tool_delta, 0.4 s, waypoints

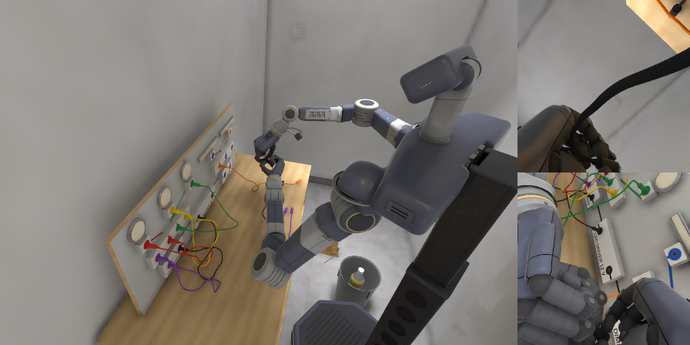R 36 688 1018, -10 98 15, -82 0 -58, 2, tips 17 34 107, 18 56 108, 7 45 63, -10 43 56, -22 42 51. L 46 675 1012, -58 -16 80, -81 0 -59, 1, tips 17 -34 106, 20 -56 108, 7 -44 68, -10 -40 59, -21 -40 54. Base. Camera 878, 1 59 80, 100 -2 0

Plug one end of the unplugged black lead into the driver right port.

R499500500500500500503t500497500i500502500m500500500r500500500l501499501 L500500500500500500499t501488494i502513492m500500496r500499498l500499498 B500500500
